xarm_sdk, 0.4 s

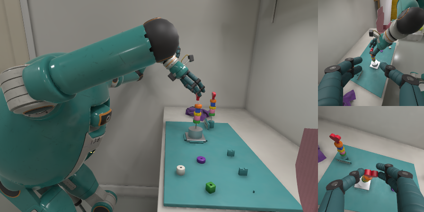R 516 117 222, 71 4 -71, 29 -93 23, 27, tips 0 -23 146, 12 20 146, -12 23 147. L 396 279 363, 51 -68 -52, -86 -46 -23, 40, tips 0 29 146, 12 -28 147, -12 -28 147. Base. Camera 441 -626 362, -11 96 -27, 99 12 2
right.set_servo_cartesian([516.0, 116.7, 222.2, 161.8, -42.0, 29.6])
right.set_gripper_position(184)
right.move_thumb(0.0, -23.4, 145.6)
right.move_index(11.5, 19.6, 146.4)
right.move_middle(-11.5, 22.5, 146.8)
left.set_servo_cartesian([396.5, 278.8, 363.4, -156.5, -55.1, -81.4])
left.set_gripper_position(271)
left.move_thumb(0.0, 29.2, 145.5)
left.move_index(11.5, -27.7, 146.7)
left.move_middle(-11.5, -28.3, 146.7)
base.move(0.0, 0.0, 0.0)

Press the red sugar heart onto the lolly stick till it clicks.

right.set_servo_cartesian([519.6, 117.2, 212.8, 161.8, -42.2, 29.7])
right.set_gripper_position(85)
right.move_thumb(0.0, -19.7, 144.4)
right.move_index(11.5, 19.0, 145.5)
right.move_middle(-11.5, 18.1, 145.8)
left.set_servo_cartesian([396.3, 278.7, 363.8, -156.4, -55.1, -81.4])
left.set_gripper_position(269)
left.move_thumb(0.0, 29.0, 145.5)
left.move_index(11.5, -27.6, 146.7)
left.move_middle(-11.5, -28.1, 146.7)
